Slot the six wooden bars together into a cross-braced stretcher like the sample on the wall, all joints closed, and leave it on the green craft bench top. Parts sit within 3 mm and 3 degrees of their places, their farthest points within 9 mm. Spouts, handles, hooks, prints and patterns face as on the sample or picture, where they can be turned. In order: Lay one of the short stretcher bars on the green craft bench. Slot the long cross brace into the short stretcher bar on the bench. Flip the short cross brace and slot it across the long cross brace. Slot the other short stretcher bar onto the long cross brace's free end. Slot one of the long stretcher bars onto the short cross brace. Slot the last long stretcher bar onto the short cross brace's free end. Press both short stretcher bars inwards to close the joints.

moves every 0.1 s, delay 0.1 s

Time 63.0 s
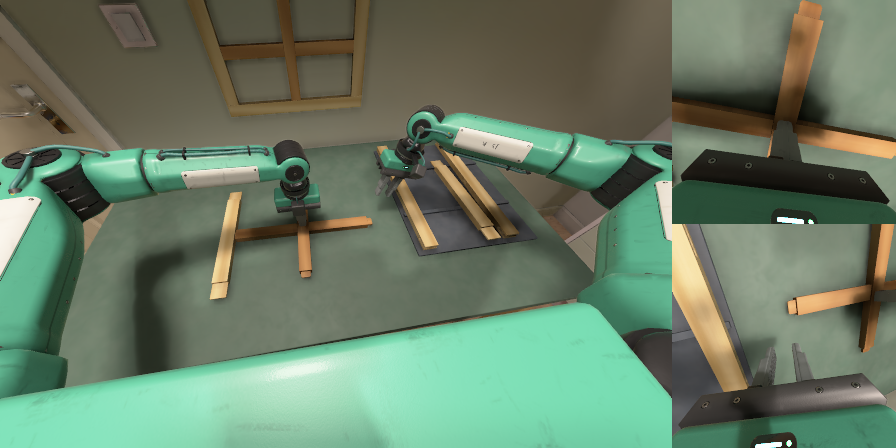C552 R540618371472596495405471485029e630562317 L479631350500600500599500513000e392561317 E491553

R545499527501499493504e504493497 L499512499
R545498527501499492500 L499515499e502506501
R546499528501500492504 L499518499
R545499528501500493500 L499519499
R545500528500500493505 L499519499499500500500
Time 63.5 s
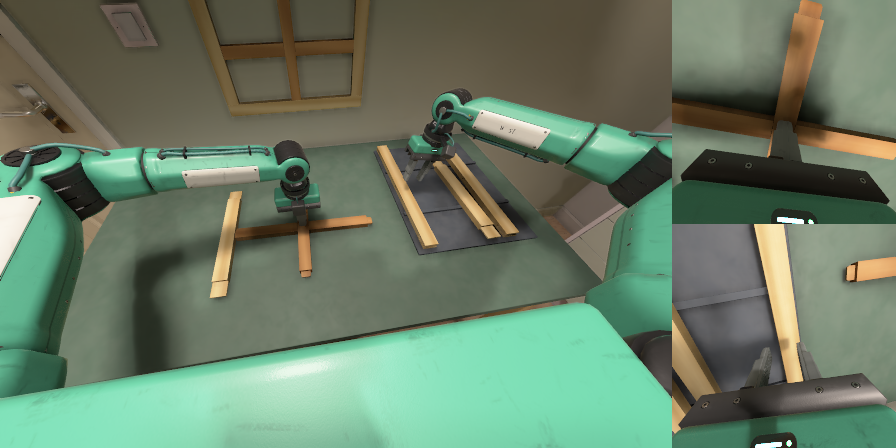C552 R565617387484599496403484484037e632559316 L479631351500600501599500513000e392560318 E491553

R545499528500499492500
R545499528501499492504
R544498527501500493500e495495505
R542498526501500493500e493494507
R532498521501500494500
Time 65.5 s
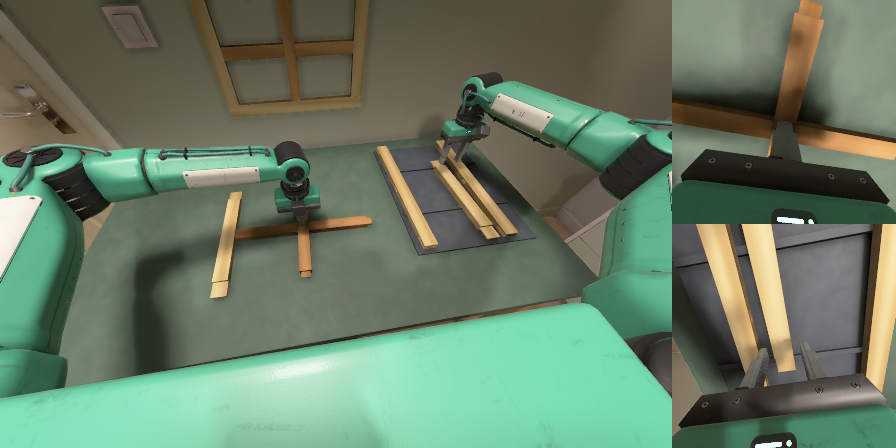C552 R596617405500600498402500482046e629557319 L478631351500600500599500513000e392560318 E491553

R506505475
R509507463
R510508456
R511508453
R510508455
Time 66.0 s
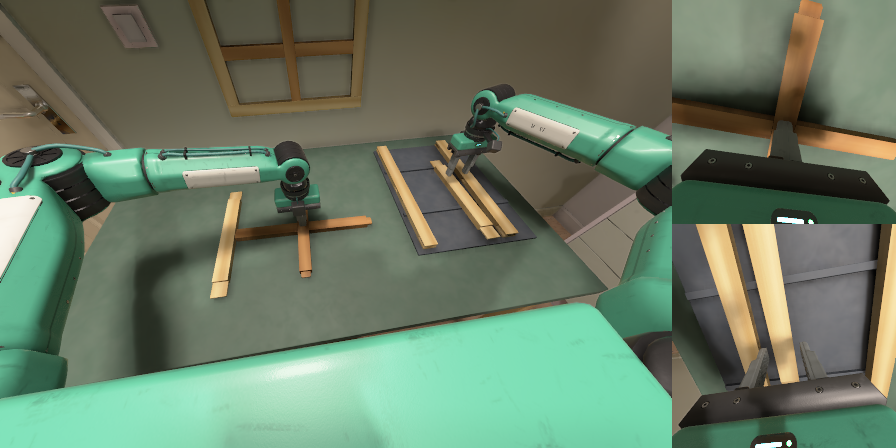C552 R599620390501600498402500482046e639558308 L478631351500600500599500513000e392560318 E491553

R508508465
R505510476499501500500
R502513488
R500515496
R499516499
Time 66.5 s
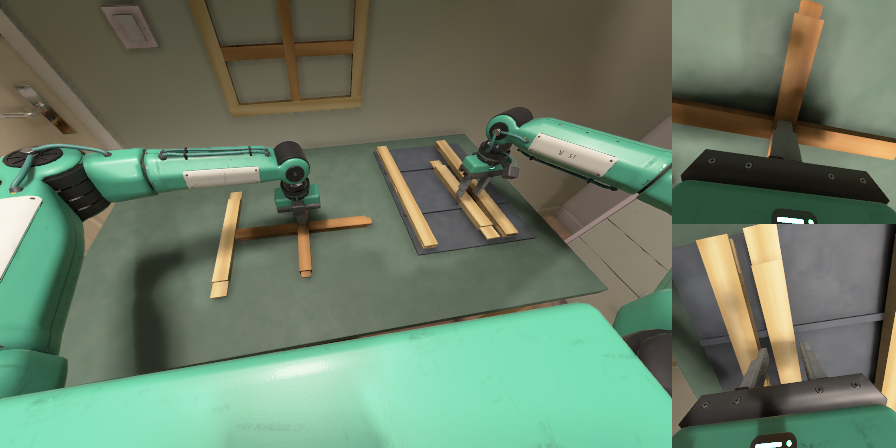C552 R603626373500600498401500483046e648559295 L478631352500600500599500513000e392560318 E491553

R499515500
R500509501
hold
hold
R499500500500500500460
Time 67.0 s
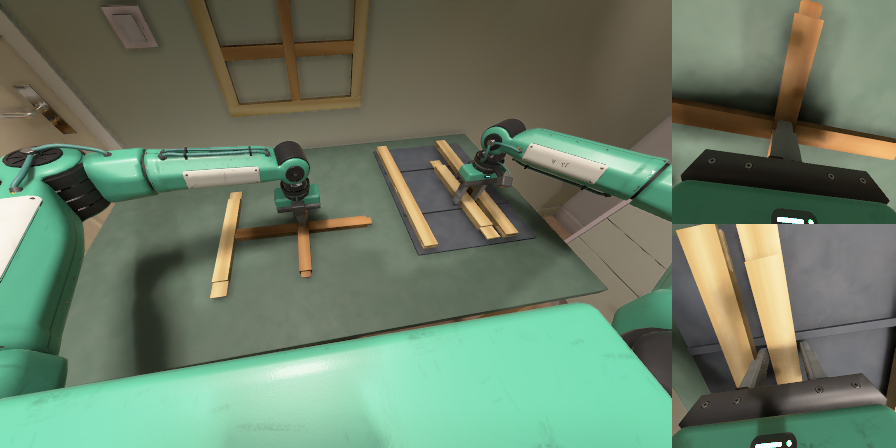C552 R603631373500600498401500483046e648560295 L478631352500600500599500513000e392560318 E491553

R499500500500500500460
R499500500500500500462
hold
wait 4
R498487501e500494501
R496475500500498500500e501492499
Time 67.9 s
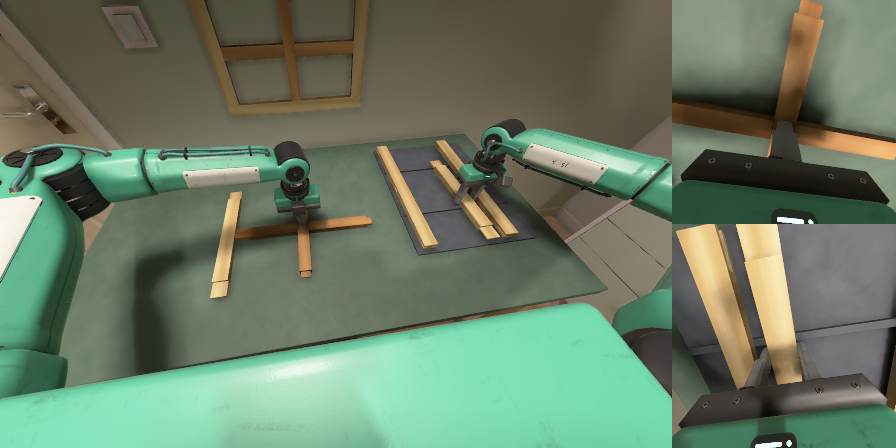C552 R603630373500600497401500483037e648559295 L478631352500600500599500513000e392560318 E491553

R491474499500492500500e500492501
R487480498500486501500
R486489499500483501500
R486496499500482501500
R486500498500481500500
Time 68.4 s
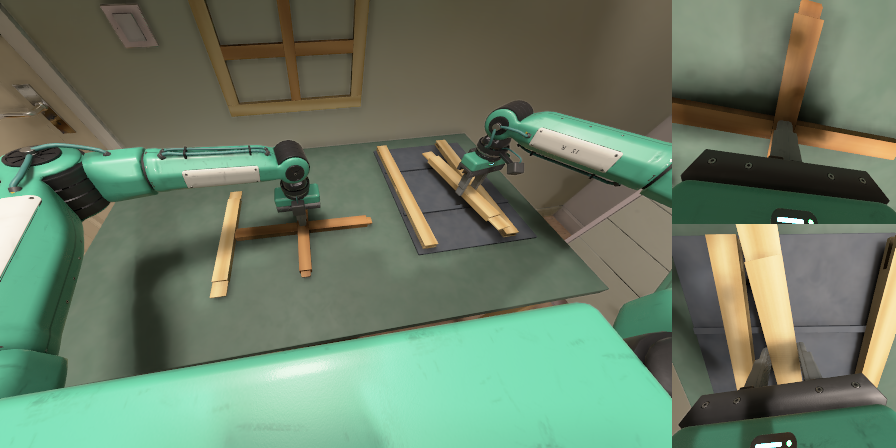C552 R598620372500600498407499462037e647557296 L478631352500600500599500513000e392560318 E491553

R485500498500481500500
R485500498500481501500
R486501498500481501500
R486501498500482501500
R486500498500482500500
